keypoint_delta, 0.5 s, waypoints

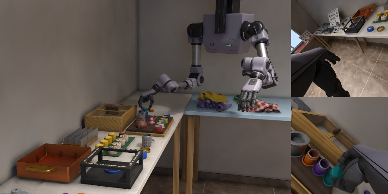R 3 541 2258, -9 100 1, -99 -9 7, 30, tips 15 23 124, 22 68 125, 5 68 125, -12 43 55, -28 40 51. L 489 382 1634, 0 100 0, 65 0 76, 96, tips 15 12 123, 26 -105 124, 5 -106 125, -16 -106 122, -40 -102 103. Base. Camera 628, 0 20 98, 100 0 0

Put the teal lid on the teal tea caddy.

R491505501496497500525503498t505537485i498481493m500481492r500500500l500500500 L500500500 B500500500
